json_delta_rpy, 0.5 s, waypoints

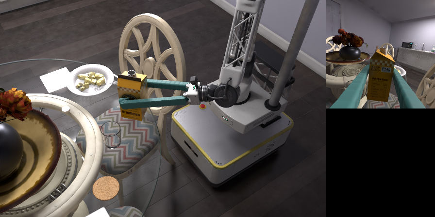R 718 8 899, 64 -72 -26, -75 -67 1, 96. Camera 1134 888 1853, -38 -56 -74, -84 54 1

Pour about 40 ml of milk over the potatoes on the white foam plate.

{"arm": {"position": {"x": -0.2, "y": -0.1, "z": 18.5}, "rotation": {"roll": 0.4, "pitch": -0.3, "yaw": 0.5}, "grip": 0.42}}
